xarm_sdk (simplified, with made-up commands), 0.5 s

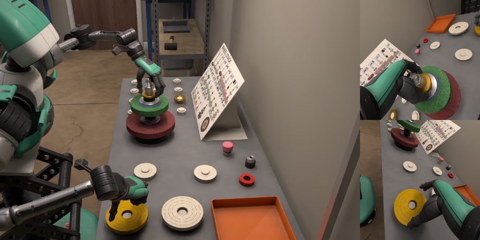R 369 -367 858, -12 13 -98, 74 67 0, 96, tips 15 -12 123, 23 105 125, 6 106 125, -10 40 66, -21 39 60. L 502 85 976, -6 -8 -99, -79 61 0, 56, tips 15 -11 124, 24 -82 125, 6 -82 125, -10 -43 56, -22 -42 51. Base. Camera 371 -1066 1574, 18 83 -53, 98 -21 0
right.set_servo_cartesian([368.7, -366.5, 857.5, 179.9, -10.3, 132.3])
right.set_gripper_position(850)
right.move_thumb(15.3, -12.0, 123.1)
right.move_index(23.4, 104.8, 124.6)
right.move_middle(5.9, 106.3, 125.3)
right.move_ring(-9.7, 40.4, 66.2)
right.move_little(-21.5, 38.7, 60.2)
left.set_servo_cartesian([501.7, 84.8, 976.3, -179.9, -5.9, -127.6])
left.set_gripper_position(495)
left.move_thumb(15.0, -11.0, 124.3)
left.move_index(23.6, -82.0, 125.4)
left.move_middle(5.9, -81.7, 125.4)
left.move_ring(-9.9, -42.8, 55.7)
left.move_little(-21.8, -42.2, 51.1)
base.move(0.0, 0.0, 0.0)

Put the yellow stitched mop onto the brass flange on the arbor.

right.move_thumb(16.0, -12.2, 123.5)
right.move_index(23.4, 105.9, 124.5)
right.move_middle(5.5, 106.3, 125.3)
right.move_ring(-9.8, 40.6, 66.2)
right.move_little(-21.3, 38.7, 60.4)
left.set_servo_cartesian([501.9, 85.0, 976.7, -179.9, -5.9, -127.6])
left.set_gripper_position(714)
left.move_thumb(14.9, 1.3, 124.3)
left.move_index(23.6, -94.0, 125.4)
left.move_middle(6.0, -94.8, 125.5)
left.move_ring(-9.8, -40.7, 61.3)
left.move_little(-21.0, -39.7, 58.1)
base.move(0.1, 0.0, 0.0)
